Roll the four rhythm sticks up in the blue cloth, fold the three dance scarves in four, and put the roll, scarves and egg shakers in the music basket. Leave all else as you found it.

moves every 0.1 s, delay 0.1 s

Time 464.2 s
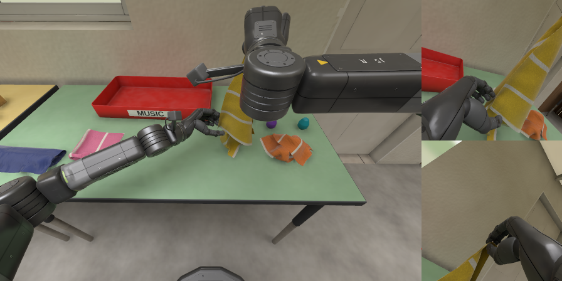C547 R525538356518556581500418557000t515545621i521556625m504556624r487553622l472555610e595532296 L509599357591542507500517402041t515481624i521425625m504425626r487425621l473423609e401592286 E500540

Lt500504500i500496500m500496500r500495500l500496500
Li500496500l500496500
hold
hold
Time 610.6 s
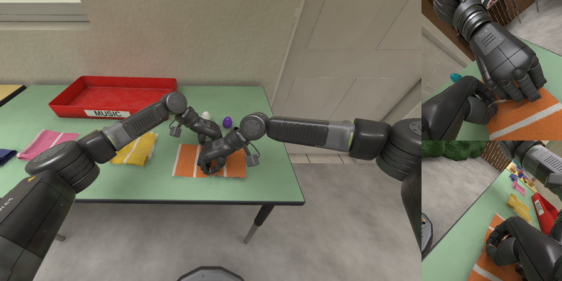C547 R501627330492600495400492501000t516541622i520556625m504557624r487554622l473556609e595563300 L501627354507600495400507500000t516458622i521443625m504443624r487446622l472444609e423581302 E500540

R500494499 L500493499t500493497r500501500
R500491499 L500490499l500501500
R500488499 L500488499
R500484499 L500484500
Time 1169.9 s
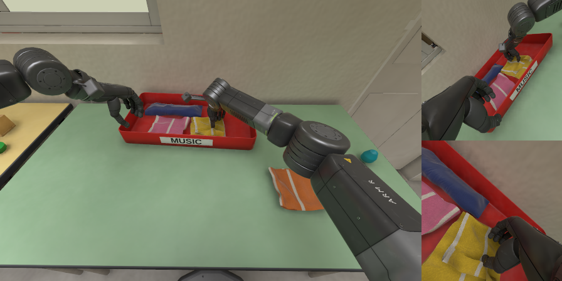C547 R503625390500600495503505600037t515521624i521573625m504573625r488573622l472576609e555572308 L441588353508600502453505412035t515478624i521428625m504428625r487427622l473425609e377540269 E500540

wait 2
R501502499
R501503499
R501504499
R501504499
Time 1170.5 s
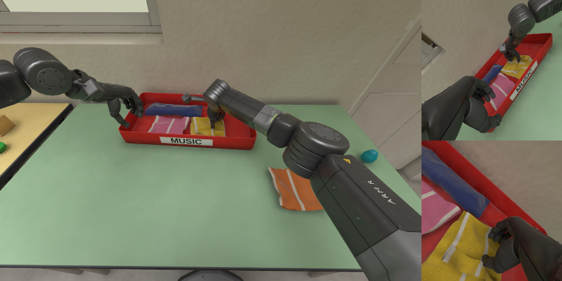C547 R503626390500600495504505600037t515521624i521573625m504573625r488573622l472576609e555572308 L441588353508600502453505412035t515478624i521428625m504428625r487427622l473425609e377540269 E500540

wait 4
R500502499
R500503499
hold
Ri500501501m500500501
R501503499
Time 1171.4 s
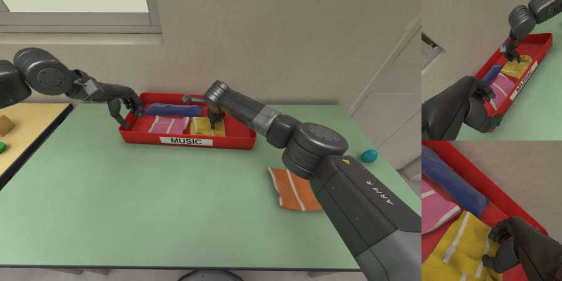C547 R503626391500600496503504600036t515521624i521572626m504572625r488573622l472576609e554573308 L441588353508600502453505412035t515478624i521428625m504428625r487427622l473425609e377540269 E500540

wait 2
R501504499499501500500m500501500
Ri500502500
R501504498499500500500
Ri501503500
Rm500501501
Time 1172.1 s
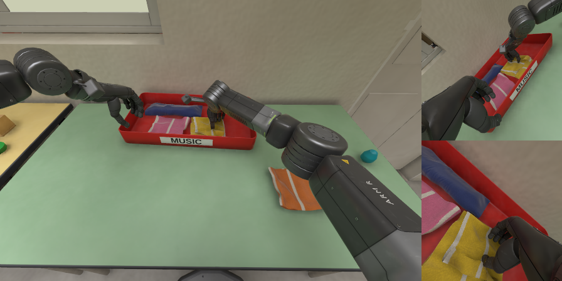C547 R503627391500600495504505600037t515521624i521572625m504573625r488573622l472576609e554573308 L441588353508600502453505412035t515478624i521428625m504428625r487427622l473425609e377540269 E500540

R501503499
Rt500497500i500505500m500504501r500503500l500502500
R501504497
R501503496500500500500t500496500i500508500m500507500r500504500l500504500
R501503496t500497500i501507500m500507500r500503500
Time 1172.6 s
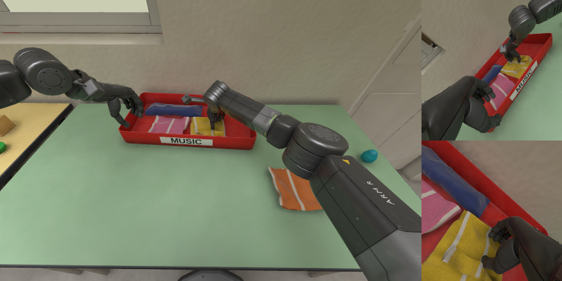C547 R503627390500600495504505600041t515519624i521575625m504575625r488576622l472577609e555573308 L441588353508600502453505412035t515478624i521428625m504428625r487427622l473425609e377540269 E500540

R501503496t500496500i501507500m500508500r500504500l500504500
R501503496t500496500i501507500m500508500l500504500
R501503496500500500500t500496500i500508500m500508501r500504500l500504500
R501503496t500496500i500507500m500508501r500504500l500504500
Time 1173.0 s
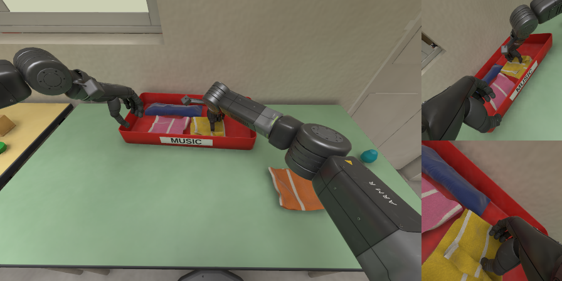C547 R503627389500600496504504600052t515514624i521582625m504582625r488580622l472582609e556573308 L441588353508600502453505412035t515478624i521428625m504428625r487427622l473425609e377540269 E500540

R501503496500500500500t500495500i500508500m500508501r500504500l500504500
R501503497i500506500m500508501r500504500l501503500
R501503497t500495500i500506500m500509501r500504500l501504500
R501503497500500500500m500509501r500504500l501501500
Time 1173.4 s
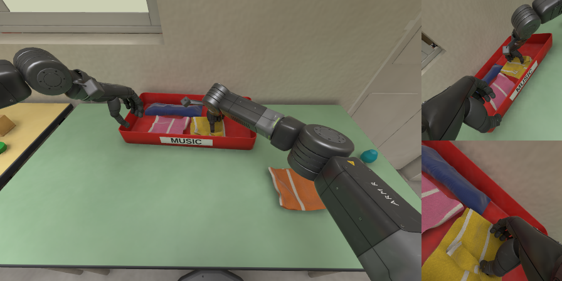C547 R503627388500600497504503600064t514509624i521591625m504587625r488585622l473588609e558574308 L441588353508600502453505412035t515478624i521428625m504428625r487427622l473425609e377540269 E500540

R501503496t501495500i500501500m500510500r500505500l500504499
R501503496i500498500m500509500
R502503497
Rm500506501
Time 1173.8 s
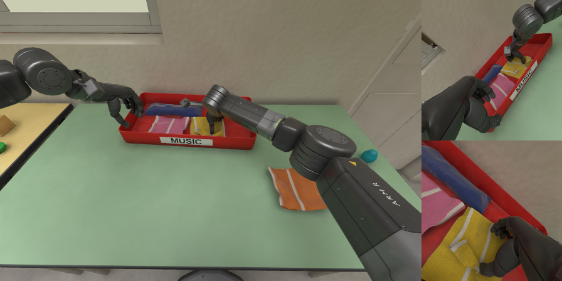C547 R503627387500600498504502600072t515505624i521591625m504592624r488590622l472591608e559574308 L441588353508600502453505412035t515478624i521428625m504428625r487427622l473425609e377540269 E500540

Rt500499500m500504501
hold
Rm500503501
Rm500502501
hold
R501503499t500498500i500501500m500504501r500502500l500502499
R501503498500500500500
R501503497t500496500i500503500m500506501r500504500l500504499
R502503496i500503500
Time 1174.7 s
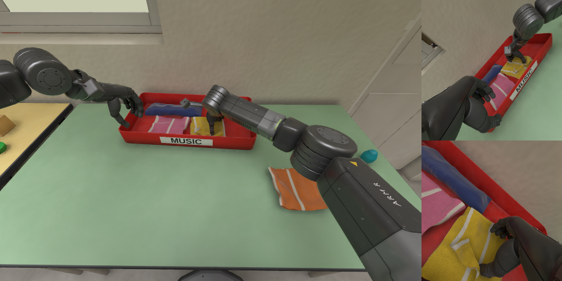C547 R503627386500600498504502600074t515503624i521591625m504593625r488592622l472593608e560574308 L441588353508600502453505412035t515478624i521428625m504428625r487427622l473425609e377540269 E500540

R502503496t500496500i500503500m501506501r500503500l500502499
R502504496t500496500i500503500m501507500r500503500l500503499
R502504496i500503500r500504500
R501504496t500496500i500504500m500507500r500504500l499505498
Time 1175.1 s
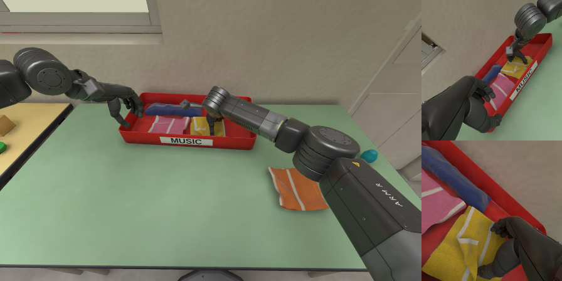C547 R503627385500600499504501600084t515498624i521595625m504598626r488596622l473595607e561575308 L441587353508600502453505412035t515478624i521428625m504428625r487427622l473425609e377540269 E500540

R501503497t500497500i500504500m500507500r500504500l500504498
R501503497500500500500t500496500i500504500m500508500r500504500l500504498
R502504496t500497500i500503501r500504500l500504498
R502503496t500496499i500503500m500507499r500504500l499504498
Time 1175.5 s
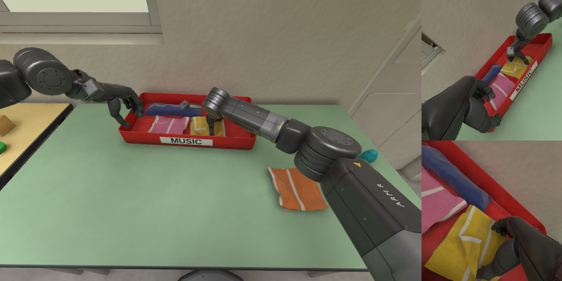C547 R503627384500600499504501600092t515494624i521600625m504603626r488600622l473598606e562575308 L441588353508600502453505412035t515478624i521428625m504428625r487427622l473425609e377540269 E500540

R502503496t500497499i500503499m500507499r500504500l499504498
R502503497t500496499i500503499m500507499r500504500l500503498
R502503497
Rm500503500
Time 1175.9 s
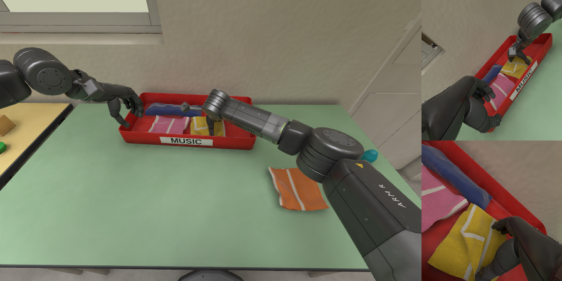C547 R503627383500600500504500600096t515490623i521604624m504609625r488606622l472603603e563575307 L441588353508600502453505412035t515478624i521428625m504428625r487427622l473425609e377540269 E500540

Rm500501500
Rm500499501
Rm500498501
R501500499500500500500m500497501
Rm500497501
Rm500496500
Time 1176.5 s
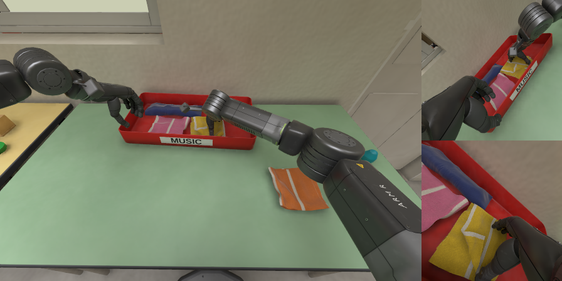C547 R503627382500600500504500600096t515488623i521605624m504610625r488607622l473601604e564576307 L441588353508600502453505412035t515478624i521428625m504428625r487427622l473425609e377540269 E500540

R502498500m500496500
R501495499t500501500i500499500m500495500r500499500l499502499
R501493499499501501500t500502501r500498500
R501493499499502501500t500501500i500497501r500499500l499500500
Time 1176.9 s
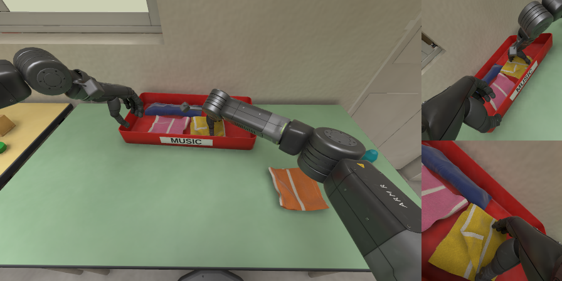C547 R503626382500600500504500600096t515488623i521605624m504606625r488607622l473601604e564575307 L441588353508600502453505412035t515478624i521428625m504428625r487427622l473425609e377540269 E500540

R501492501500503500500t500504501i500497501m500496500r500496500
R500492501500505500500t500505501i500496501m500498500r500500499l500499501
R500491502499506500500t500507501i500494500m500494500r500496500l500498501
R500492502499506500500t500504501i500498500m500499500r500494500l500497501
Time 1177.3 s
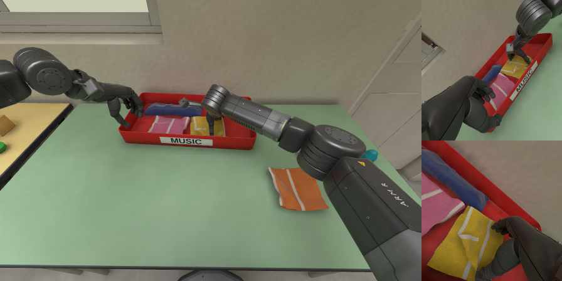C547 R503623383500600499508501600095t515492624i521601625m504602625r488603622l472599605e563574308 L441588353508600502453505412035t515478624i521428625m504428625r487427622l473425609e377540269 E500540

R500492502500505500500t500507501i500497500m500497500r500491500l500496502
R501495502500505500500t500503500i500497500m500497500r500498500l500500501
R501496502500506500500t500503499i500495500m500495500r500496500l500497502
R501497502500507500500t500503499i500494500m500494500r500495500
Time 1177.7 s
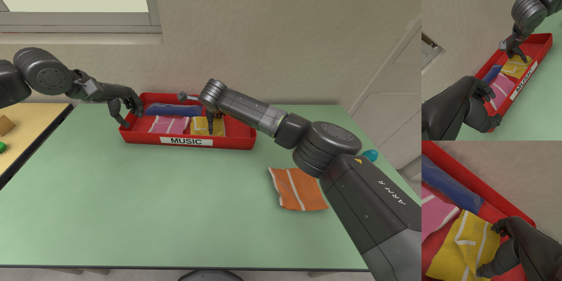C547 R503620384500600498516502599084t515499625i521597625m504599625r488596622l472597606e560572308 L441588353508600502453505412035t515478624i521428625m504428625r487427622l473425609e377540269 E500540

R500497502500507500500t500504500i500495500m500490500r500489500l500496502
R500498502500506500500t500506500i500494500m500494500r500495500l500497501
R499498501500506501500t500506500i500495500m500491500r500495500l500492502
R500498501500506500500t500506500i500494500r500495500l500494501
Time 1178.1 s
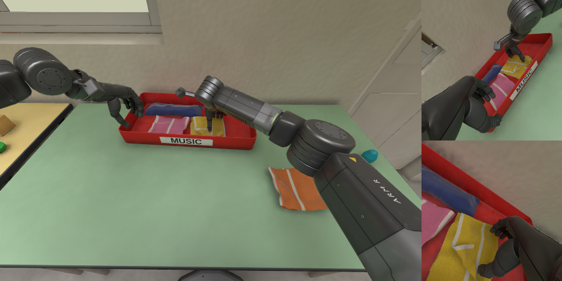C547 R503619385499600497525503597071t515503624i521590625m504589625r488588622l472592608e556571308 L441588353508600502453505412035t515478624i521428625m504428625r487427622l473425609e377540269 E500540

R500498501499507500500t500505500i500495500l500497500
R500499501499507500500t500506500i500494500m500495500r500495500l500501499
R500500501500507500500t500510500i500495500m500495500r500495500l499496498
R500500501500506500500t500505500i500494500m500494500r500494500e492493500
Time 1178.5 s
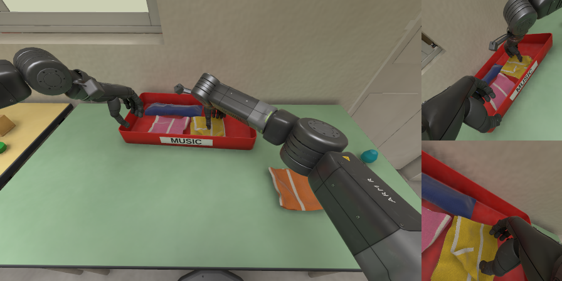C547 R503618386499600497535504594056t515511624i521582625m504582625r488583622l473582611e551570308 L441588353508600502453505412035t515478624i521428625m504428625r487427622l473425609e377540269 E500540

R500500501500506500500t500508500i500495500m500491500r500490500l499497498
R501499502499507501500t500504500i500494500m500495500r500494500l500495499
R500501502499509501500t500509500i500490500m500495500r500495500e486494499
R501501502499510501500t500504500i500494500m500495500r500495500l500494500
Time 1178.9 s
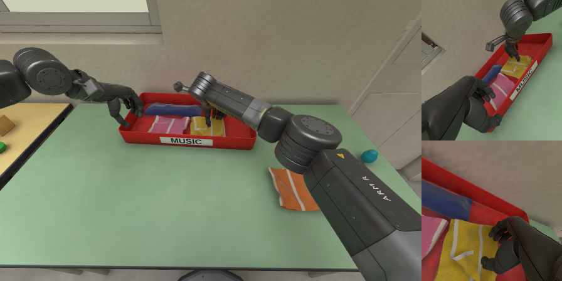C547 R502618387497600496544505590041t515519624i521575625m504574625r488574622l472576609e547567308 L441588353508600502453505412035t515478624i521428625m504428625r487427622l473425609e377540269 E500540

R501502502499510501500t500508500i500495500m500490500r500495500l500495500
R502503503498510501500t500504500i500495500m500495500r500494500l500494500
R501504503498510501500t500509500i500495500m500495500r500494500l500495500
R500504503499509501500t500504500i500495500m500495500r500494500l500495500
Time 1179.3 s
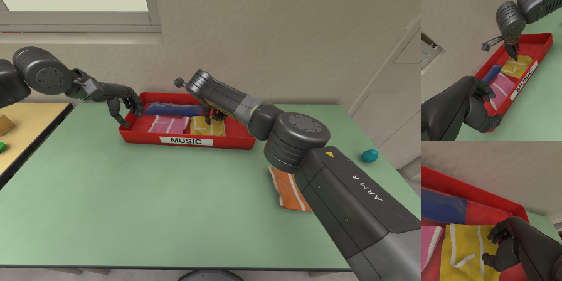C547 R502619388496600494555507583027t515526624i521568625m504566625r488569622l472570609e541566307 L441587352508600502453505412035t515478624i521428625m504428625r487427622l473425609e377540269 E500540

R500503502499507501500t500504500i500495500r500494500l500495500
R501503501499506500500t500504500i500495500m499495500r500495500l500495500
R501502500500504500500t500501500i500499500m499500500
Rt500506498i500497499m500498499
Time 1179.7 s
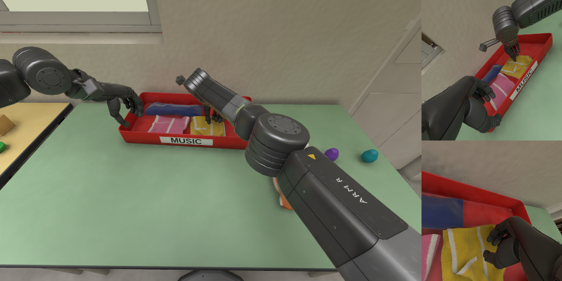C547 R502620389494600493563510577016t515531625i521562626m504562625r488562622l472564609e530564305 L441587352508600502453505412035t515478624i521428625m504428625r487427622l473425609e377540269 E500540

Rt499502500i500498500m500499500
Rt500505499i500497500m500498500
Rt500508498i500495499m500498500
Rt500499500i500501500m500499500
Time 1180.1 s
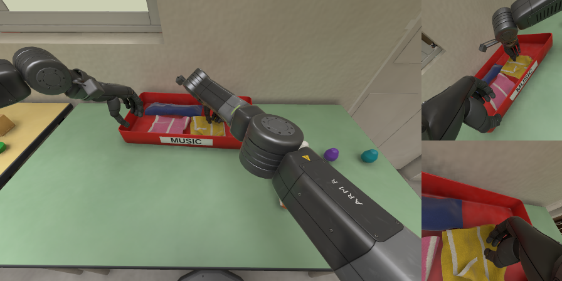C547 R502620389494600493564509576010t515535624i521559625m504560625r488560622l472562609e529564304 L441587352508600502453505412035t515478624i521428625m504428625r487427622l473425609e377540269 E500540

Ri500501500
hold
Rt500498501m500501500
hold
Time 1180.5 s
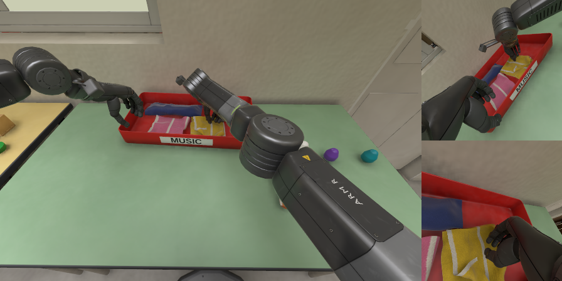C547 R502620389494600493564509576010t515534624i521559625m504560625r488560622l472562609e529564304 L441587352508600502453505412035t515478624i521428625m504428625r487427622l473425609e377540269 E500540

hold
R501502499
R501504499
R500506499
R500507499
R500507499e488501495
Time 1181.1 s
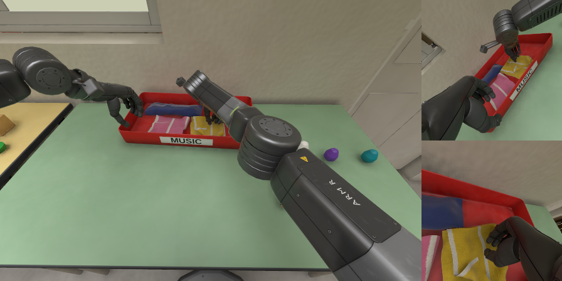C547 R502622389494600493564509576010t515534624i521559625m504560625r488560622l472562609e527565303 L441587352508600502453505412035t515478624i521428625m504428625r487427622l473425609e377540269 E500540

R501508499e485500493
R501506499e487500494
R501504499e492501496
R501502499e496500498
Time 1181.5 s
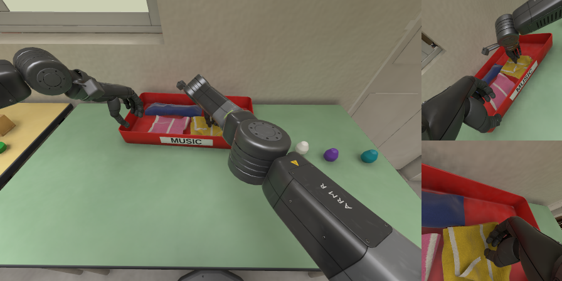C547 R502625389494600493564509576010t515534624i521559625m504560625r488560622l472562609e523565302 L441588353508600502453505412035t515478624i521428625m504428625r487427622l473425609e377540269 E500540

hold
hold
hold
hold
hold
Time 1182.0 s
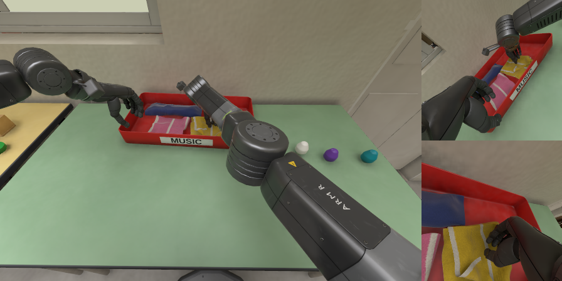C547 R502625389494600493564509576010t515534624i521559625m504560625r488560622l472562609e522565301 L441588353508600502453505412035t515478624i521428625m504428625r487427622l473425609e377540269 E500540

R501501499500499499500e507502503
R501502499e513504504
R501504499e508503502
Re500501499
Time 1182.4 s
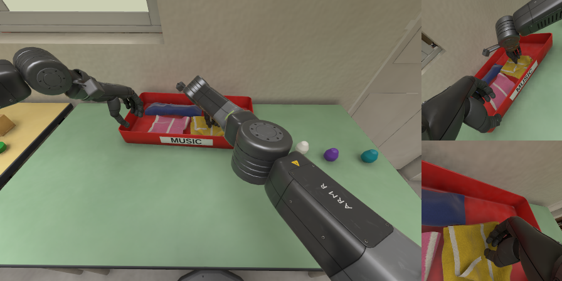C547 R502626389495600493564509577010t515534624i521559625m504560625r488560622l472562609e524566302 L441587352508600502453505412035t515478624i521428625m504428625r487427622l473425609e377540269 E500540

R501500499501500500500
R501500499e499499500
Re496499498
hold
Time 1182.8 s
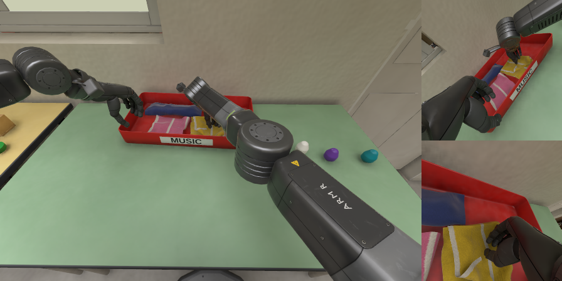C547 R502627389495600494564508577010t515534624i521559625m504560625r488560622l472562609e525567303 L441588353508600502453505412035t515478624i521428625m504428625r487427622l473425609e377540269 E500540

hold
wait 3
R501501499
R501502499
hold
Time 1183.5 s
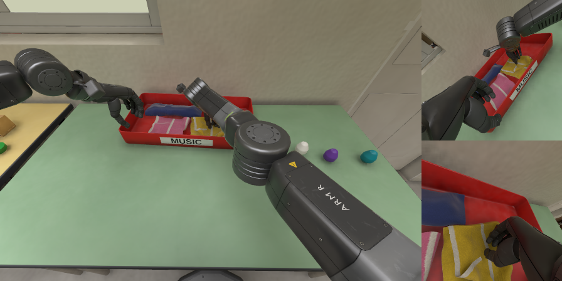C547 R502627389495600494564508577010t515534624i521559625m504560625r488560622l472562609e524567302 L441588353508600502453505412035t515478624i521428625m504428625r487427622l473425609e377540269 E500540

R501503498
hold
Ri500501501
hold
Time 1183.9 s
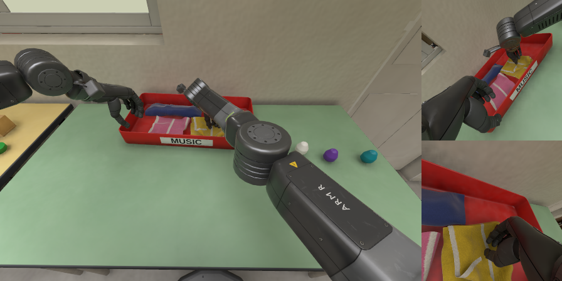C547 R502627389495600494564508577010t515534624i521559625m504560625r488560622l472562609e525567302 L441588353508600502453505412035t515478624i521428625m504428625r487427622l473425609e377540269 E500540

Ri500502501
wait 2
R500503498t500498500i500505500m500502500r500502500l500502500
R499503497500500500500i500506500
R499503496t500495500i500508500m500504500r500504500l500504500
R499503496501500499500i500508501
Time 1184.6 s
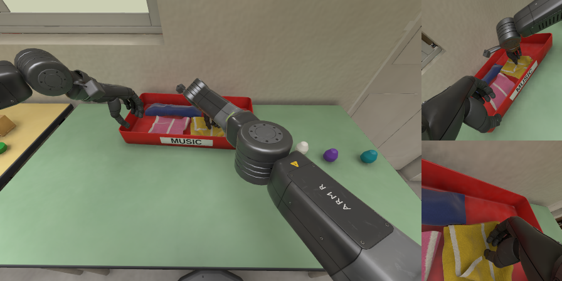C547 R502627389495600494564507577014t515533624i521561625m504561625r488562622l472564609e525567303 L441588353508600502453505412035t515478624i521428625m504428625r487427622l473425609e377540270 E500540

R500503497t500495500i500509501m500505501r500505500l500504500
R499503497i500509501m500505501
R499503496500500500500t500496500i500510501m500507501r500505500l500504500
R499503496501500499500i500509501m500507501
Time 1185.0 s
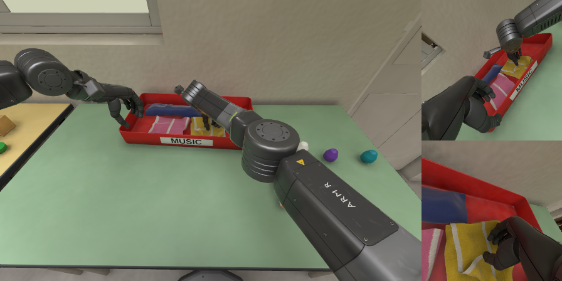C547 R501627388497600495564506577024t515528624i521567625m504566625r488567622l472568609e529567304 L441588353508600502453505412035t515478624i521428625m504428625r487427622l473425609e377540270 E500540

R500503497t500495500i500510501m501508500r500504500l500505500
R500503497
Rm501506500
R502503499500500500500i501506501
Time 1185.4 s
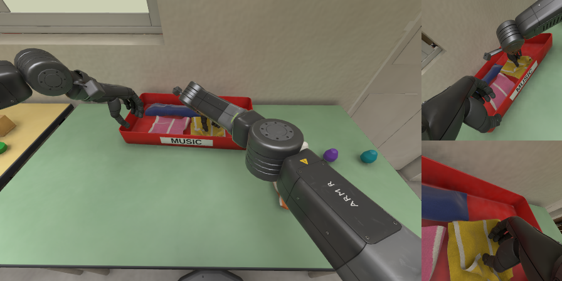C547 R500627387498600497564504577035t515523624i520573625m505573625r488571622l472573609e531567305 L441588353508600502453505412035t515478624i521428625m504428625r487427622l473425609e377540270 E500540

R502503499i501505501m500501501
Rt501505499i501501500m499501500r500498500l500498500
Rt501510498i500496499m499498500
Rt501515497i500493499m499496499
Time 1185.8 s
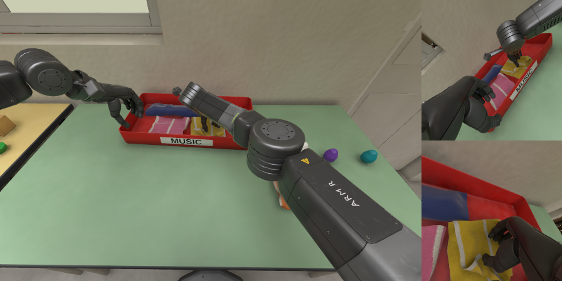C547 R500627387498600497564504577034t515525624i521573625m504575625r488570622l472573609e532567305 L441588353508600502453505412035t515478624i521428625m504428625r487427622l473425609e377540270 E500540

hold
R500503497t500501500i500498500m500499500r500501500l501501500
R499503496500500500500t499487502i500504501m500503501r500505500l501505500
R498503496t499482503i500507501m500504501r500507500l500506500
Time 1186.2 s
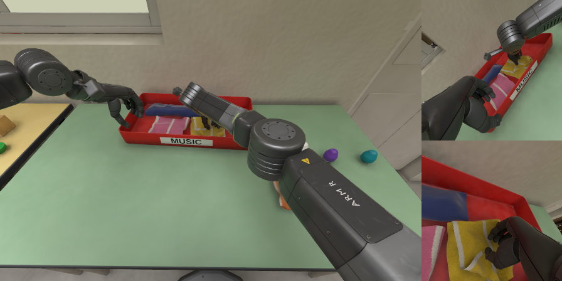C547 R500627387498600497564503577023t515533623i521570625m504572625r488571622l473573609e533568305 L441588353508600502453505412035t515478624i521428625m504428625r487427622l473425609e377540269 E500540

R498504496t500487502i500505501m500502501r500504500l500504500
R499504496500500500500t500490501i500508501m500505501r500505500l500505500
R499504496t500496500i500506500m500503500r500502500l500502500
R499504496t500494500i500509500m501506500r500505500l500505500
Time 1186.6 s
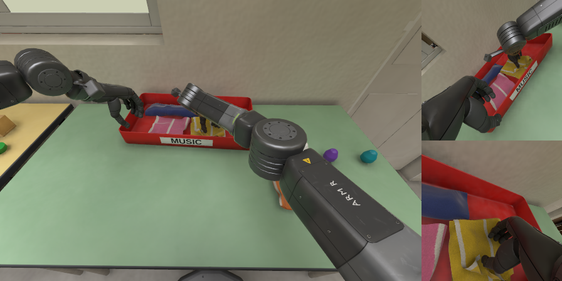C547 R500627386499600498564502577042t515518625i521575626m504576625r488576622l472579609e533568305 L441588353508600502453505412035t515478624i521428625m504428625r487427622l473425609e377540270 E500540

R499504497t500498500i500507500m501503500r500502500l500502500
R499503497t500495500i500510500m501506501r500505500l500505500
R499503497500500500500l500503500
R499503497t500494500i501510500m500507501r500505500l500505500
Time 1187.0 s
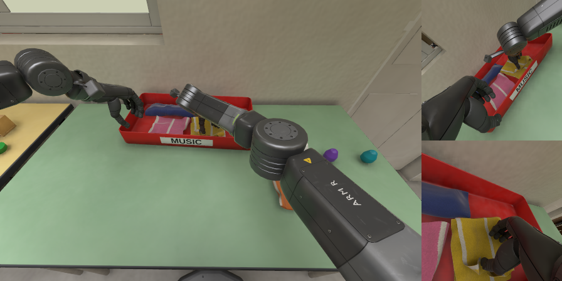C547 R499627385499600498564502577054t515513624i521584625m504582625r488581622l472584609e534568306 L441588353508600502453505412035t515478624i521428625m504428625r487427622l473425609e377540270 E500540

R499504497t500496500
R499503497t500494500i501508499m500508500r500505500l500504500
R500503497t501495500m500507500
Rt501494499m500506500
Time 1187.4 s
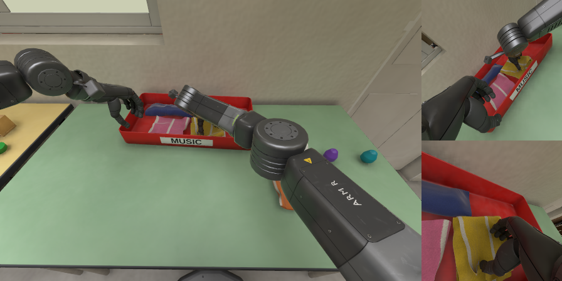C547 R498627384500600498564501577064t515509625i521590625m504587625r488586622l472589609e534568306 L441588353508600502453505412035t515478624i521428625m504428625r487427622l473425609e377540270 E500540

Rt501496500i500499501
Rt500496500i499496501m500504501
Ri499495501
Rt500503500i499497500m500501501r500497500l500498500
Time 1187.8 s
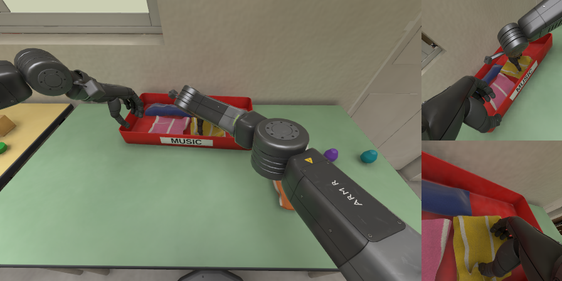C547 R498627384499600498564502577070t515504624i521590625m504588625r488587622l472589609e534568306 L441588353508600502453505412035t515478624i521428625m504428625r487427622l473425609e377540270 E500540

Rt500511500i500495500m500498500l500497500
Rt501516499i500493500m500497500
R501503499t501516499i500492500m500495500r500497500l500498500
Rt500509499i500493500m500495500r500495500l500496500
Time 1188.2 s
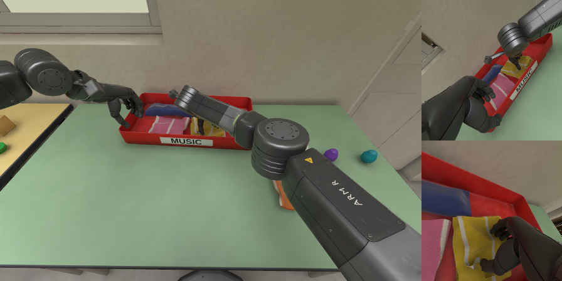C547 R498627384499600499564501577056t516516624i521587625m504586625r488585622l472586609e534568306 L441588353508600502453505412035t515478624i521428625m504428625r487427622l473425609e377540269 E500540

Rt500503500i500494500m500494500r500494500l500494500
Ri500495500m500495500r500493500l500494500
Rt500498500l500495500
Rm500497500r500496500
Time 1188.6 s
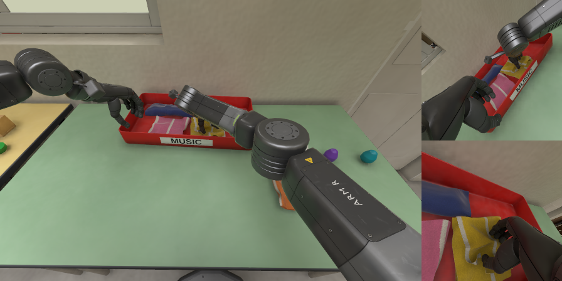C547 R498627384499600499564501577045t516521624i521582625m504581625r488577622l472579609e534568306 L441588353508600502453505412035t515478624i521428625m504428625r487427622l473425609e377540269 E500540

Rt499498500
R499503497t499496501i500499500m500500501r500501500l500501500
R498503496500500500500i500498500m500500501r500503500l500503500
R498503496t500490500i500503500m500505500r500510500l500509500
R498503496t500495500i500498500m500502500r500505500l501508500
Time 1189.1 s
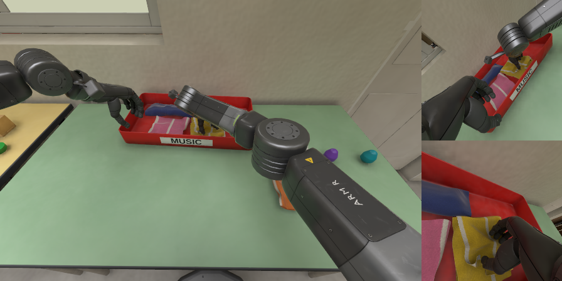C547 R498627384500600499564501577048t515518624i521582625m504580625r488576622l472578610e534568306 L441588353508600502453505412035t515478624i521428625m504428625r487427622l473425609e377540269 E500540

R498503496t500490500i500504500m500505500r500507500l501507500
R498503496t500495500i500500501m500501500r500501500
R498503496t500489500i500506500m500507500r500506500l500504499
R498503496t500493500i500502500m500503501r500501500
